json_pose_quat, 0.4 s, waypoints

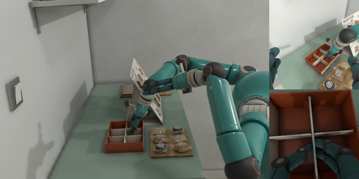R 598 87 32, 43 3 -90, 22 -97 7, 0, tips 0 -8 145, 12 7 147, -12 7 146. L 404 302 313, 83 -42 -35, -49 -86 -14, 126, tips 0 75 145, 12 -74 147, -12 -74 147. Base. Camera 142 1418 671, 29 -91 -30, -96 -29 -6
{"right": {"position": [0.598, 0.087, 0.032], "rotation": [0.009, 0.969, 0.116, 0.218], "gripper": 0.000, "thumb": [0.000, -0.008, 0.145], "index": [0.012, 0.007, 0.147], "middle": [-0.012, 0.007, 0.146]}, "left": {"position": [0.404, 0.302, 0.313], "rotation": [0.091, 0.784, -0.250, 0.561], "gripper": 0.126, "thumb": [0.000, 0.075, 0.145], "index": [0.012, -0.074, 0.147], "middle": [-0.012, -0.074, 0.147]}, "base": [0.000, 0.000, 0.000]}

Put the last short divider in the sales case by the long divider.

{"right": {"gripper": 0.005, "thumb": [0.000, -0.013, 0.145], "index": [0.012, 0.011, 0.147], "middle": [-0.012, 0.012, 0.147]}}
